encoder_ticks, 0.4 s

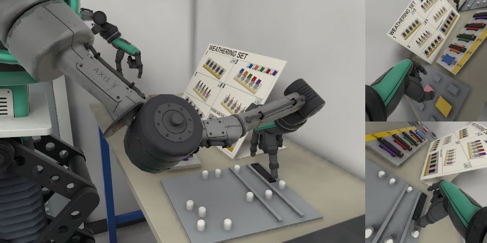R joints 43 33 -31 72 77 -79 -69, 541 -204 38, 0 0 -100, 17 99 0, 68, tips 15 -10 124, 15 103 125, 7 44 74, -10 40 66, -21 39 59. L joints 89 109 -97 124 98 -42 -22, 371 386 155, 0 0 -100, -86 50 0, 35, tips 15 -12 124, 15 -81 126, 7 -43 74, -10 -40 66, -21 -39 60. Torso joints 260. Base. Camera 65 -768 413, 39 85 -35, 91 -41 0
2538,2423,1700,2864,2926,1145,1267,68,15,-10,124,15,103,125,7,44,74,-10,40,66,-21,39,59,3061,3293,947,3460,3161,1568,1794,35,15,-12,124,15,-81,126,7,-43,74,-10,-40,66,-21,-39,60,260,0,0,2048

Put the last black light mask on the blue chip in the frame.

2533,2417,1698,2849,2923,1155,1253,68,15,-9,124,15,102,125,7,44,74,-10,40,65,-21,39,59,3061,3293,947,3460,3161,1568,1794,35,15,-12,124,15,-81,126,7,-43,74,-10,-40,65,-21,-39,60,260,0,0,2048
